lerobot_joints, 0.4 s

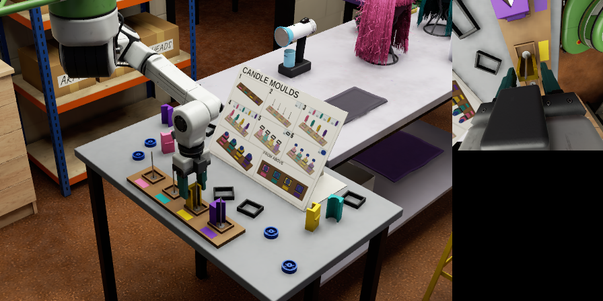R joints -53 74 125 126 -55 -74 6, 566 -52 931, 0 0 -100, -100 1 0, 52. Torso joints 592. Base. Camera -291 -1131 1944, 57 62 -54, 74 -67 0
{"j1.pos": -52.5, "j2.pos": 73.8, "j3.pos": 125.2, "j4.pos": 126.2, "j5.pos": -54.8, "j6.pos": -73.6, "j7.pos": 6.3, "grip.pos": 56, "t1.pos": 591.8, "forward.pos": 0.0, "left.pos": 0.0, "turn_left.pos": 0.0}

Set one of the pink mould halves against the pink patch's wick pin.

{"j1.pos": -53.4, "j2.pos": 80.5, "j3.pos": 121.6, "j4.pos": 130.2, "j5.pos": -61.2, "j6.pos": -73.1, "j7.pos": 13.9, "grip.pos": 60, "t1.pos": 591.8, "forward.pos": 0.2, "left.pos": 0.0, "turn_left.pos": 0.0}
